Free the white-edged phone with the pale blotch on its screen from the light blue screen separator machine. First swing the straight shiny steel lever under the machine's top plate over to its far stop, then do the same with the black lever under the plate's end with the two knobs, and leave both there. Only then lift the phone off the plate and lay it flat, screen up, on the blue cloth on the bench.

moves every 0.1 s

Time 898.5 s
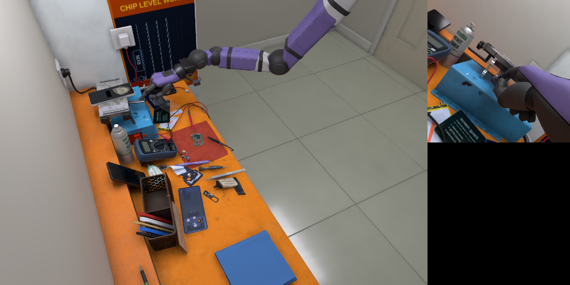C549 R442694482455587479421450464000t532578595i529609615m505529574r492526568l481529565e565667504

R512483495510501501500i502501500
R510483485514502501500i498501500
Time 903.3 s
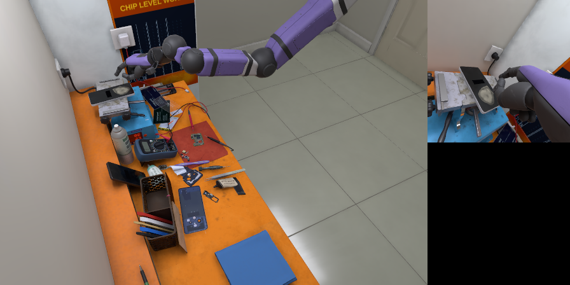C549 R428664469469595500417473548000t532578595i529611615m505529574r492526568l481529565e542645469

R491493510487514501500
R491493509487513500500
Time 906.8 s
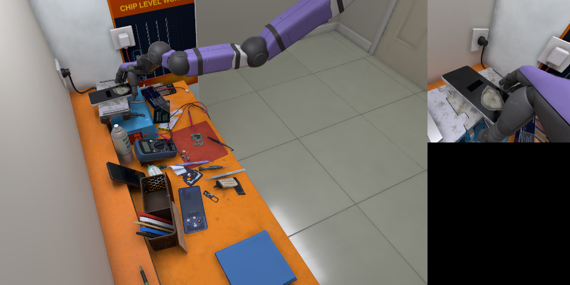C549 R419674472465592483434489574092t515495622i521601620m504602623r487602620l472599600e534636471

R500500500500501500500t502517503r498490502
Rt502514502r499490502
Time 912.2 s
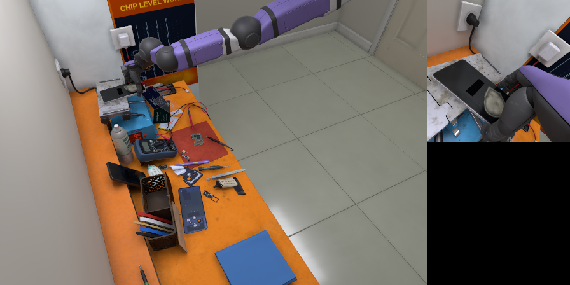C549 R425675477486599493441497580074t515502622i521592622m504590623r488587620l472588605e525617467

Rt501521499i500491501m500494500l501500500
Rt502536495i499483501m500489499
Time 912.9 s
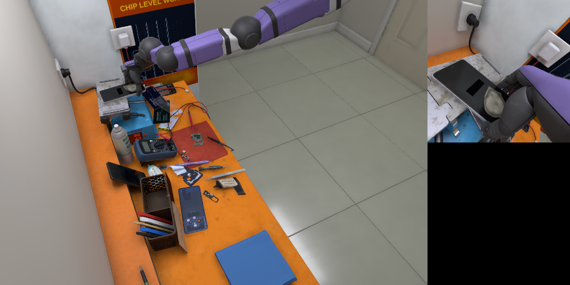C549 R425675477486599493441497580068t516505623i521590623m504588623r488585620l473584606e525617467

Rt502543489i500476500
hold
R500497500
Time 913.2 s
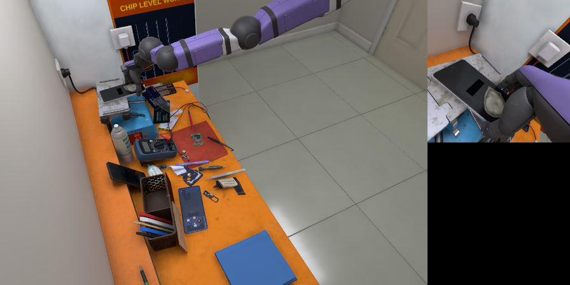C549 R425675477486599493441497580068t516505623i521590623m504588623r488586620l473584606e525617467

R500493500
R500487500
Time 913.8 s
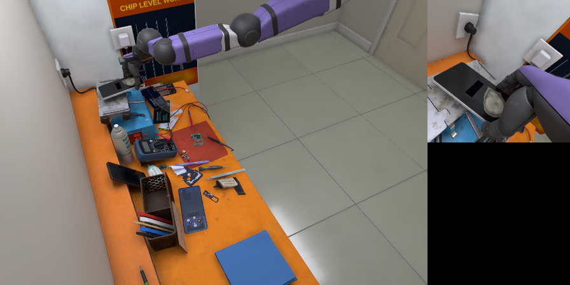C549 R425668477486599493441497580068t516505623i521590623m504588623r488585620l473584606e525614466

hold
Rt501543488m501486498r500494500
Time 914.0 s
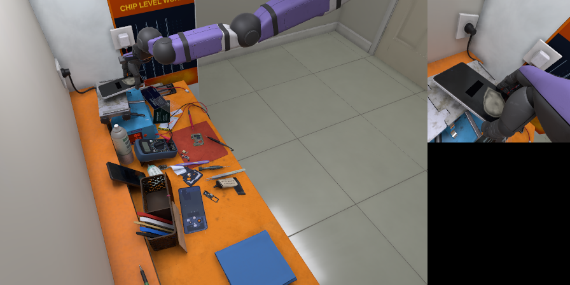C549 R425668477486599493441497580068t516505623i521590623m504588623r488585620l473584606e525614466

hold
hold
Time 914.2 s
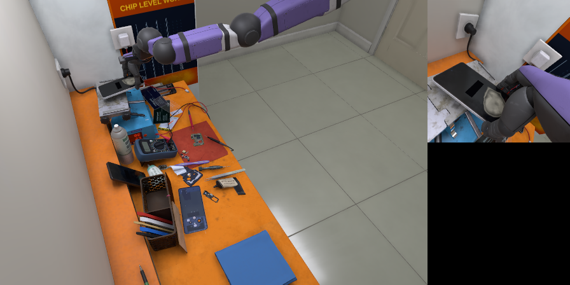C549 R425668477486599494441497580068t515506623i521590623m504588623r488585620l473584606e525614466

hold
R499499500
hold
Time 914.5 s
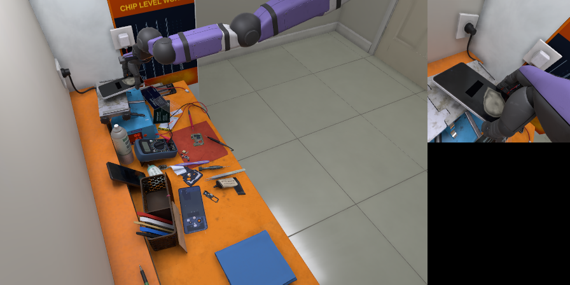C549 R425668477486599494441497580068t515506623i521590623m504588623r488586620l473584606e525614466

hold
hold
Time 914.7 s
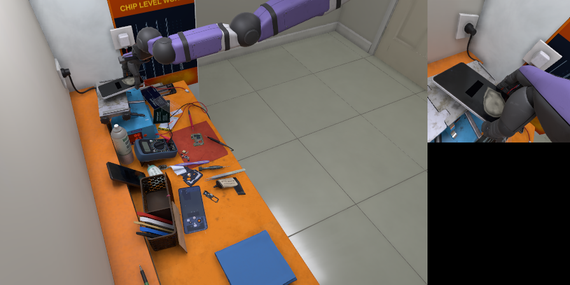C549 R425667477486599494441497580068t515506623i521590623m504588623r488586620l473584606e525614466

R500497493500498501500
R501495483500496501500
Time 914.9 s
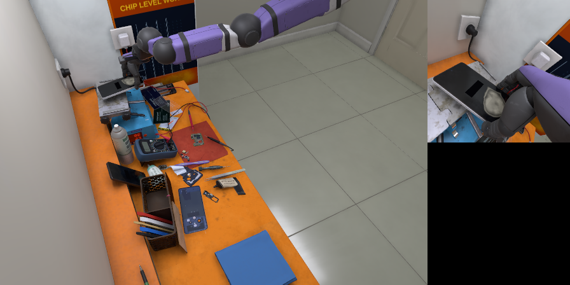C549 R425667475485599493439496579068t515506623i521590623m504588623r488586620l473584606e525615466

R504493472500494500500
R505491464500492500500
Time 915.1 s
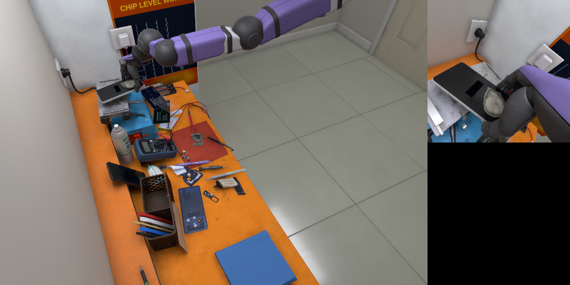C549 R426665468486599493435496576068t515506623i521590623m504588623r488586620l473584606e526615463

R506489456500489500500
R508489451499488500500
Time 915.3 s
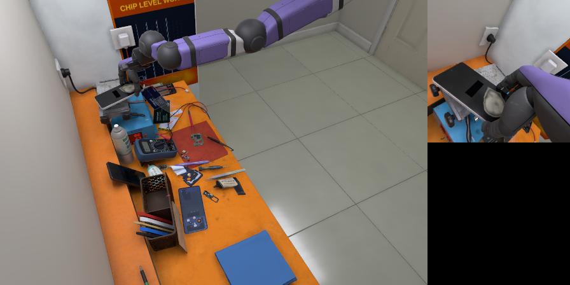C549 R427663458487599492429496570068t515506623i521590623m504588623r488586620l473584606e528616459

R509490449499488500500
R511493449500488500500
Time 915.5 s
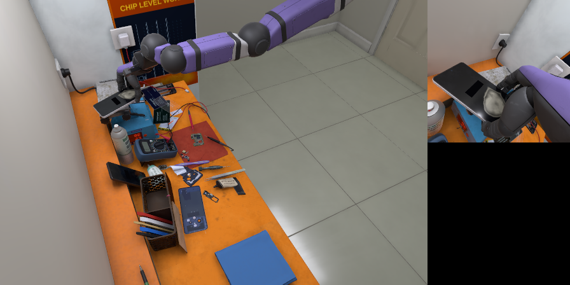C549 R430661447487599490423497564068t515506623i521590623m504588623r488586620l473584606e530616455

R513495449500487500500
R515498449500487500500
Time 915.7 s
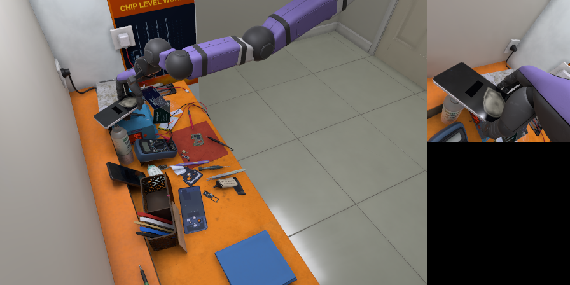C549 R433660436489599489417497556068t515506623i521590623m504588623r488586620l473584606e533617451

R517500451500488500500
R518500451499488500500t500543488r501494500
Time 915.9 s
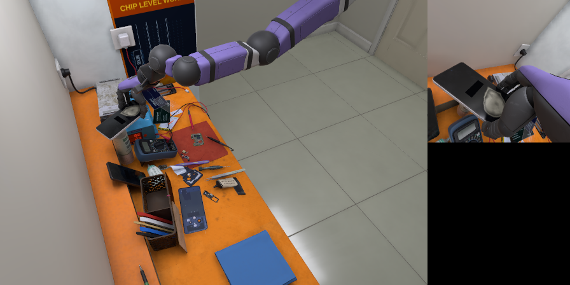C549 R437660426490599488413497548068t515506623i521590623m504588623r488586620l473584606e536618447

R520502451499487500500
R522503452499487500500
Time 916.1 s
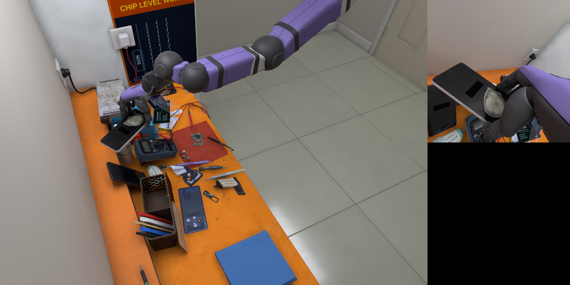C549 R441661415491599487408497540068t514506623i521589623m505588623r488586620l473584606e539620444

R524504453500488500500
R525504454500488500500
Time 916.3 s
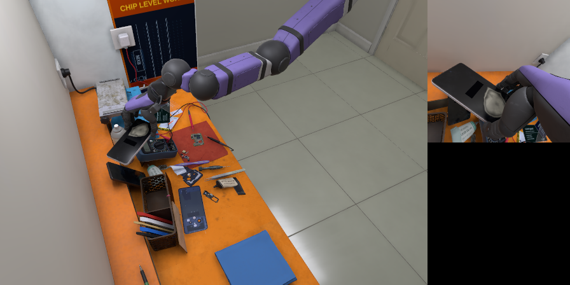C549 R447662405492599487405497531068t513506623i521589623m505588623r488586620l473584606e543622440

R527506455499487500500
R529507457499487500500
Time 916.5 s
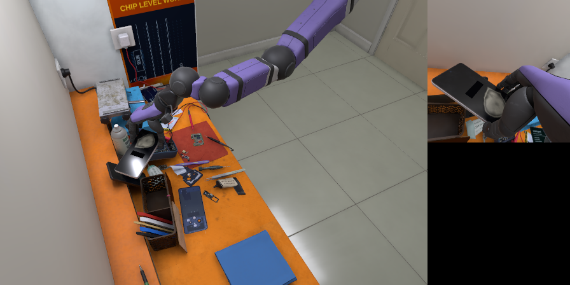C549 R453664396494599486402497522068t513506623i521589623m505588623r488586620l473584606e547624438

R530508458500488500500t504543488
R531509458500488500500
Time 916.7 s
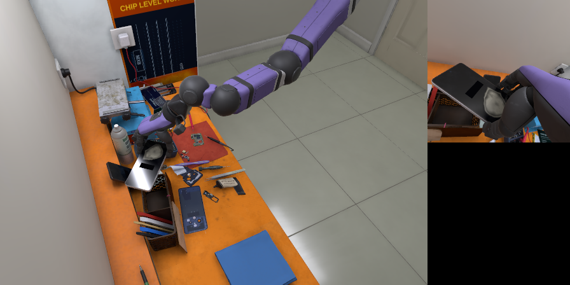C549 R459665386495599486401497513068t514506623i521589623m505588623r488586620l473584606e551627435

R532511460499488500500
R534513463499488500500
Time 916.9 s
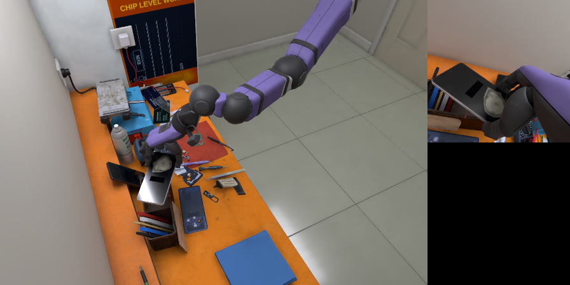C549 R467668378496599485400497504068t514506623i521589623m505588623r488586620l473584606e555630433

R535514464499488500500
R536515464499488500500
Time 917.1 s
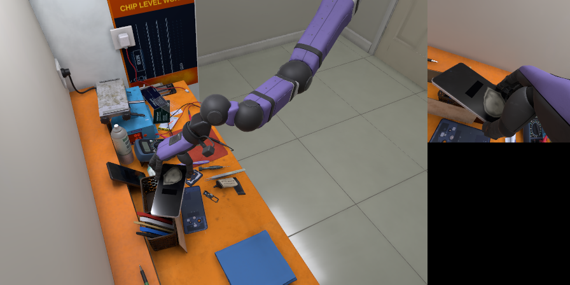C549 R474671370498599485400497495068t514506623i521589623m505588623r488586620l473584606e560633432

R537518467500488500500
R537520469500489500500
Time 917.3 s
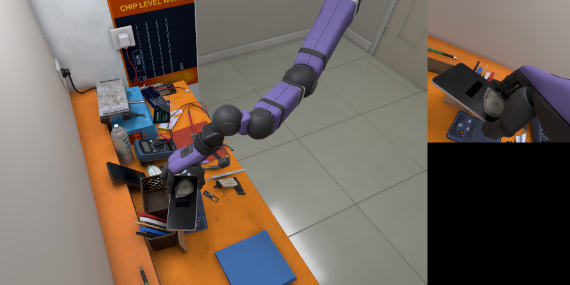C549 R483675363499599485401497486068t514506623i521589623m505588623r488586620l473584606e564636431

R537521470499489500500
R537521472499489500500
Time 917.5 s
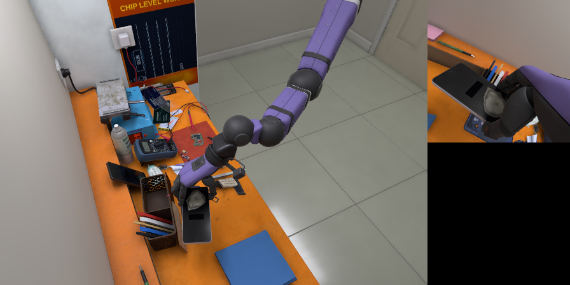C549 R491680357500599485402497478068t514506623i521589623m505588623r488586620l473584606e568639431

R536522475499489500500
R535522476499490500500t505543488m499485498r499493500
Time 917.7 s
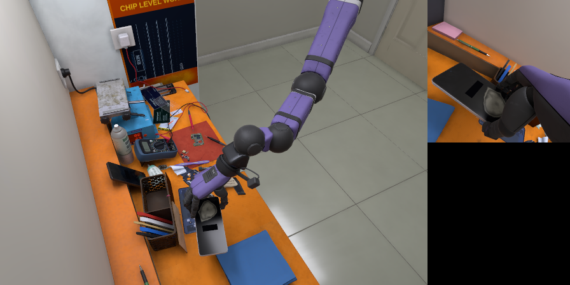C549 R498685352501599485404497471068t514506623i521589623m505588623r488586620l473584606e572643432

R535523479499490500500
R535523480500491500500
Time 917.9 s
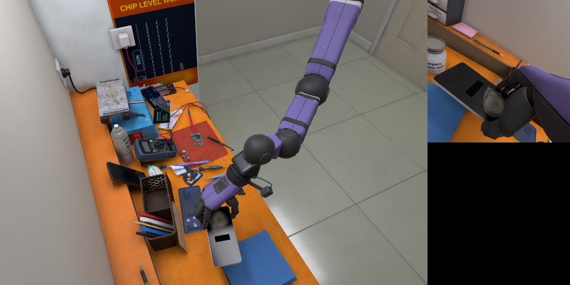C549 R506690347502599485407496464068t516506623i521590623m504588623r487585620l473584606e576646433

R534523483500491499500
R532523483499491499500
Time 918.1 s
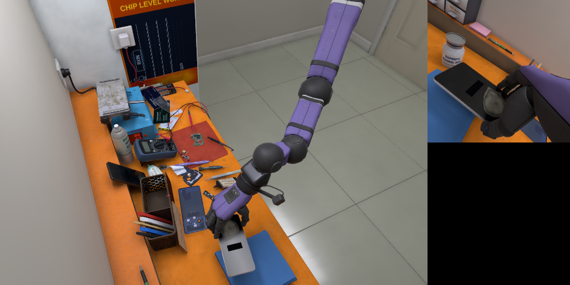C549 R513695343504599485409497458068t517506623i521590623m503587623r487585620l473584606e579648433

R530521485499492500500
R528520486499493500500t501543488m501486498r501494500
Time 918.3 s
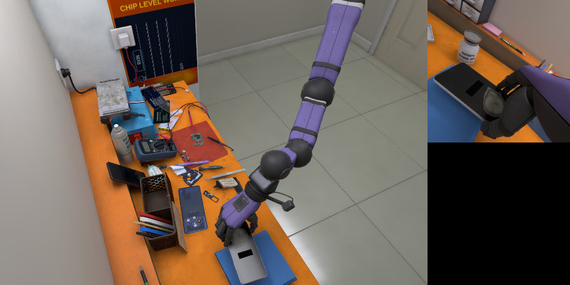C549 R520700340504599485412497453068t517506623i521590623m503587623r487585620l473584606e581649434

R521514489499494500500
R514510493500496500500
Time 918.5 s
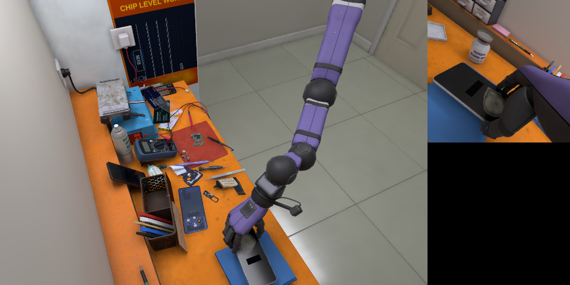C549 R524703338505599485414497449068t517506623i521590623m504588623r488585620l473584606e583650434

R506504497
R502500498499499499500t500543488
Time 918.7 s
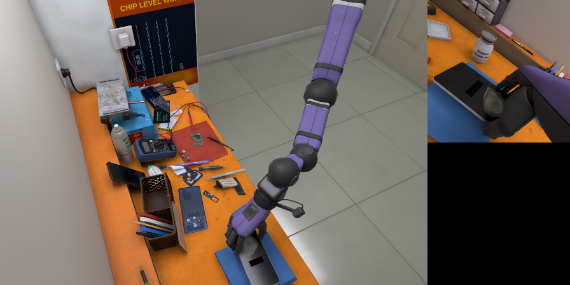C549 R525704338505599486414497448068t517506623i521590623m504588623r488585620l473584606e584650434

hold
hold
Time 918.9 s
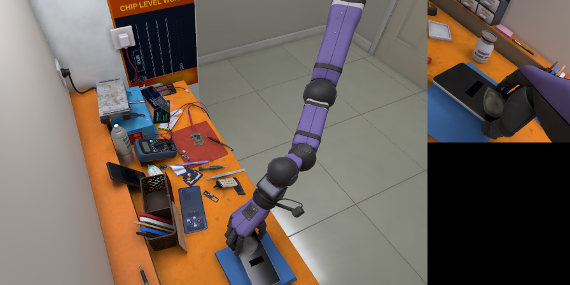C549 R525704338506599485415497448068t515506623i521590623m504588623r488585620l473584606e583651434

R500506498
R499513497500499500500
